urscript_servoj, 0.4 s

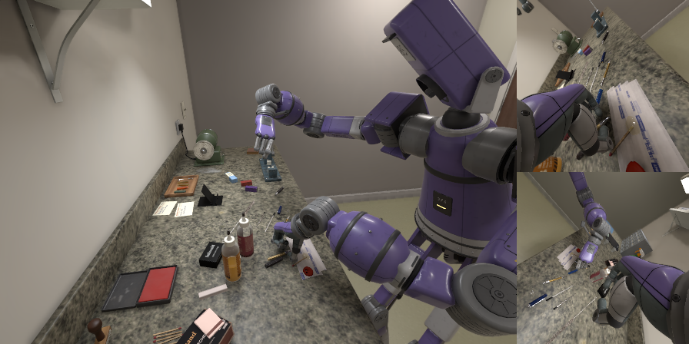R joints 76 74 -23 101 108 -85 -54, 466 -340 221, 28 -4 -96, 28 96 4, 12, tips 18 28 106, 18 66 108, 6 44 74, -10 40 66. L joints 84 14 -70 90 64 -62 -26, 495 -117 0, 23 0 -97, -2 100 0, 11, tips 18 -28 106, 18 -65 108, 6 -43 74, -10 -41 66. Torso joints 445. Camera 746 354 503, -32 -85 -41, -93 37 -4
servoj([1.3274, 1.2968, -0.3966, 1.7544, 1.8838, -1.4811, -0.9450]) # right
rq_move(222) # right
set_thumb([0.018, 0.028, 0.106]) # right
set_index([0.018, 0.066, 0.108]) # right
set_middle([0.006, 0.044, 0.074]) # right
set_ring([-0.010, 0.040, 0.066]) # right
servoj([1.4706, 0.2490, -1.2163, 1.5747, 1.1102, -1.0771, -0.4540]) # left
rq_move(226) # left
set_thumb([0.018, -0.028, 0.106]) # left
set_index([0.018, -0.065, 0.108]) # left
set_middle([0.006, -0.043, 0.074]) # left
set_ring([-0.010, -0.041, 0.066]) # left
set_torso([0.445])

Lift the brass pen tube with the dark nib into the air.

servoj([1.3286, 1.2952, -0.3973, 1.7529, 1.8828, -1.4821, -0.9453]) # right
set_thumb([0.018, 0.027, 0.106]) # right
set_index([0.018, 0.067, 0.108]) # right
set_middle([0.006, 0.044, 0.075]) # right
servoj([1.4589, 0.2468, -1.2213, 1.5627, 1.1038, -1.0638, -0.4642]) # left
rq_move(225) # left
set_index([0.017, -0.065, 0.108]) # left
set_ring([-0.011, -0.041, 0.066]) # left
